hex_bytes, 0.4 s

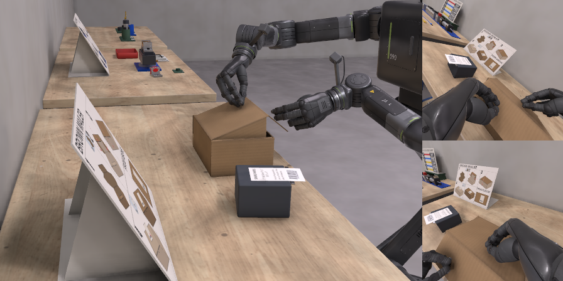R 82 340 1411, 27 83 -49, -88 0 -48, 0, tips 15 44 123, 24 49 125, 7 51 125, -10 41 60, -21 41 55. L 181 361 1363, -85 38 36, 38 0 92, 0, tips 16 -40 123, 24 -52 125, 6 -51 124, -10 -41 61, -21 -40 55. Base. Camera 495, 0 31 95, 100 -1 0

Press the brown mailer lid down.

75B79694A800800800FFF81C88A7A57E67B67DC7FA7BF7D97F480F7CB7FC80D7E5811543552800800800C3B8028588097FB79280080779080780180A81F7F880A821800800800
